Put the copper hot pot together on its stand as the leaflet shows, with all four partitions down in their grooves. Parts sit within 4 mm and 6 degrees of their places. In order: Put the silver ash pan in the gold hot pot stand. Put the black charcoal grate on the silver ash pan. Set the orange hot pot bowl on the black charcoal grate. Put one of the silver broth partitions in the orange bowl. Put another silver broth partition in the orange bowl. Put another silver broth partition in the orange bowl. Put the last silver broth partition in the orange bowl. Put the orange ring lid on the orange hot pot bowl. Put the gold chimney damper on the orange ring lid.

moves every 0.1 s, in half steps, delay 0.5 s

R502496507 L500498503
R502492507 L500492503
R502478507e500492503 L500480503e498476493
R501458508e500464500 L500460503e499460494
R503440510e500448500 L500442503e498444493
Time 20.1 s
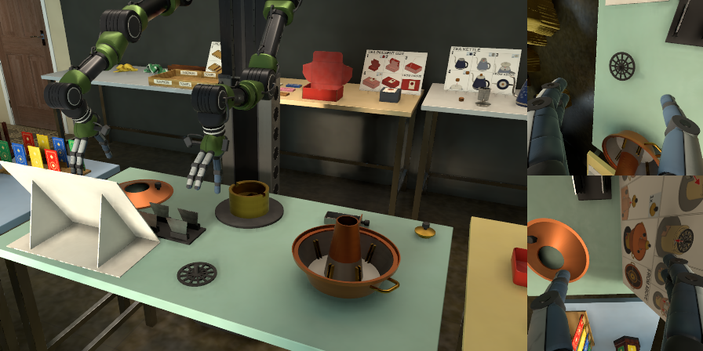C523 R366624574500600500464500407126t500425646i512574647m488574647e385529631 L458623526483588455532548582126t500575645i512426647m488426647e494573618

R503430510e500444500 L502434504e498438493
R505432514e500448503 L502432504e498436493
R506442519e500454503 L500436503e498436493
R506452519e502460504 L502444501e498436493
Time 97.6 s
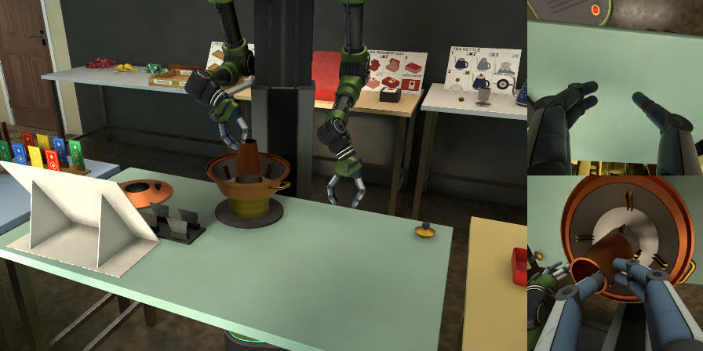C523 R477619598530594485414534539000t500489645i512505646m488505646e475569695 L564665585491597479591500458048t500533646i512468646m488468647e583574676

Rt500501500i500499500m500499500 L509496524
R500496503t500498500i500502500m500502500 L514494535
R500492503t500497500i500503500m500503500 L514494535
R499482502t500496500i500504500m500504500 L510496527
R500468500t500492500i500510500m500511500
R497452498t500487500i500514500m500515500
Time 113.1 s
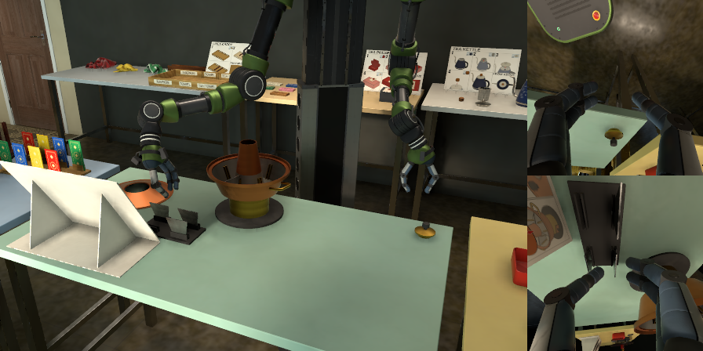C523 R420646571532595496532493595030t500476646i512523646m488523647e483575629 L632664607495597478597500475048t500533646i512468646m488468647e634571700

hold
hold
R500510503t500505500i500496500m500495500
R502524504499500502500
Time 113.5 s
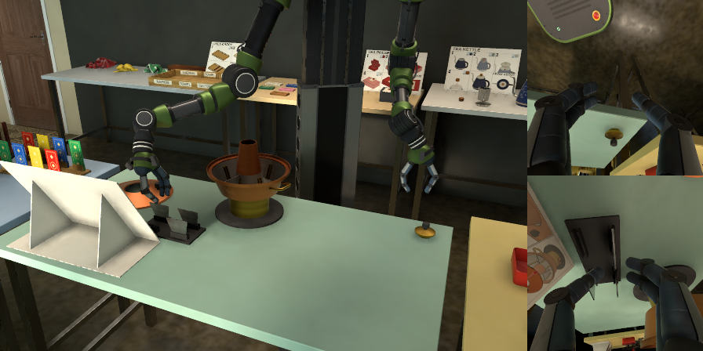C523 R414654576531595495538493592030t500476646i512523646m488523647e478573629 L632664607495597478597500475048t500533646i512468646m488468647e634571700

R501538506t500505500i500496500m500495500
R502544504t500505500i500496500m500495500
R500540503t500505500i500496500m500495500
R500534503t500505500i500496500m500495500
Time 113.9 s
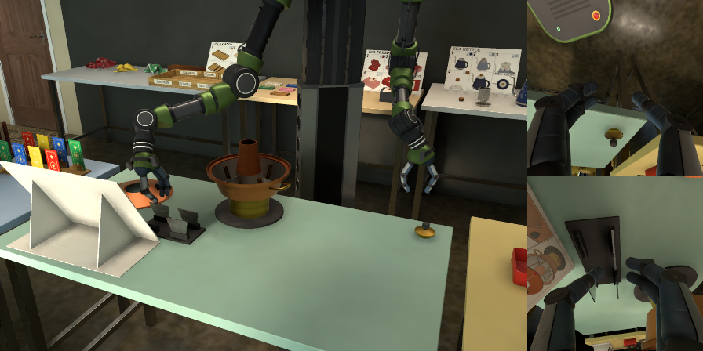C523 R414654576530595495539493592030t500476646i512523646m488523647e479573629 L632664607495597478597500475048t500533646i512468646m488468647e634571700

R502520501t500505500i500495500m500495500
R503510502t500505500i500496500m500495500
Rt500505500i500495500m500495500
Rt500505500i500495500m500494500
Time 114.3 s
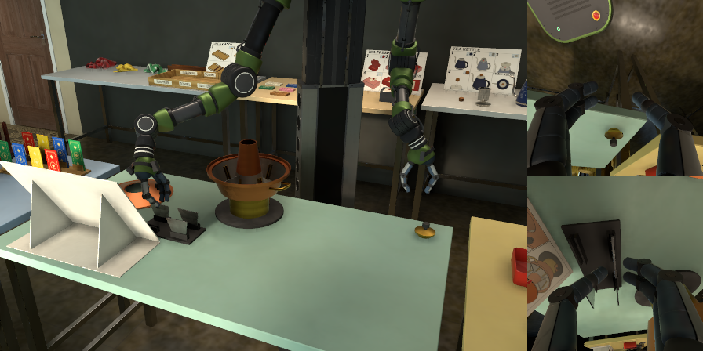C523 R414659576530595494539493592020t500481646i512519646m488518647e477572629 L632664607495597478597500475048t500533646i512468646m488468647e634571700

Rt500506500i500495500m500494500
Ri500495500
Rt500500499i500495500m500500499
Rt500504498i500499499m500496498
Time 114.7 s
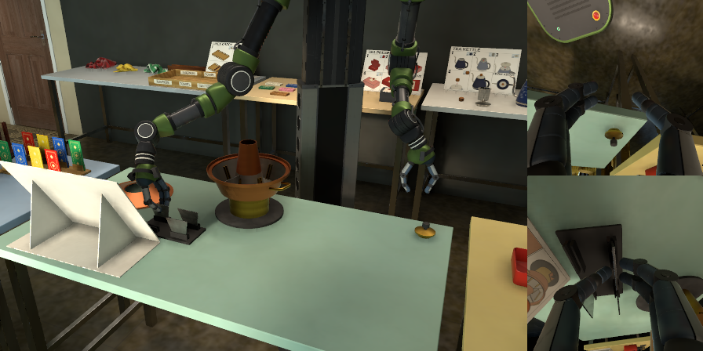C523 R414664576530595494539493592009t500487646i512514646m488512647e475571628 L632664607495597478597500475048t500533646i512468646m488468647e634571700

R502490501t500508496i500496498m500493497
R500474500t500513495i500494497m500490497
R499446494502492501500t500513495i500492497m500490496
R500418487506480505500m500489496
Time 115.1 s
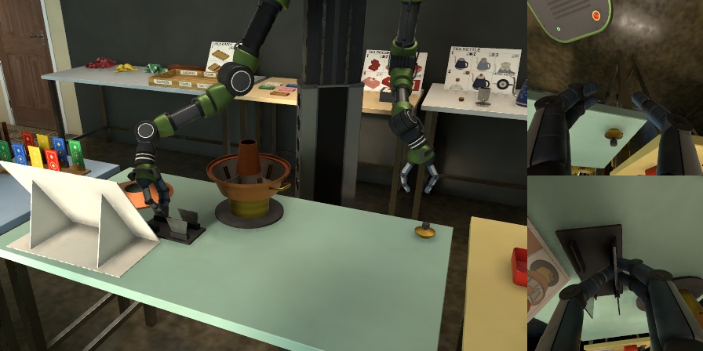C523 R414664576529595494539494592000t500492647i512509647m488508648e475571628 L632664607495597478597500475048t500533646i512468646m488468647e634571700

R503388475513460510500t500511495i500492496m500489495
R513362462522436514500
R536352452530416517500i500491496
R565354446536404519500
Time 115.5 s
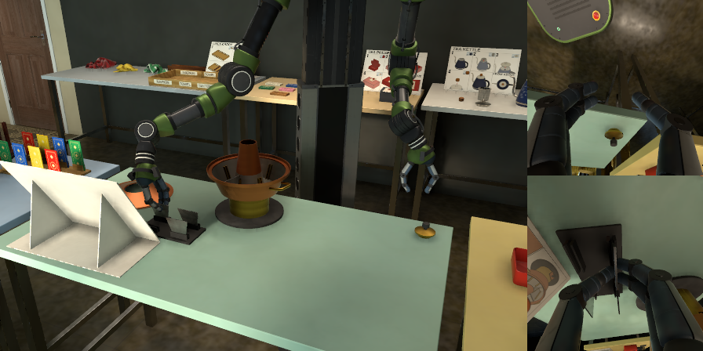C523 R413662576529595494539494592000t500493646i512509647m488508647e476572628 L632664607495597478597500475048t500533646i512468646m488468647e634571700

R596368444539396519500
R625388448537392517500
R647412449534390518500
R662436453526390519500
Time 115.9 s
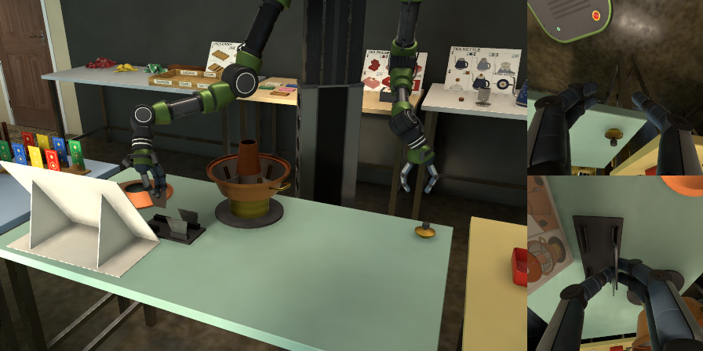C523 R414647573525597505522490597000t500493646i512509646m488507647e478572627 L632664608495597478597500475048t500533646i512468646m488468647e634571700

R667460452516388522500
R670480452505386524500
R670496459496386522500
R669504473491384518500
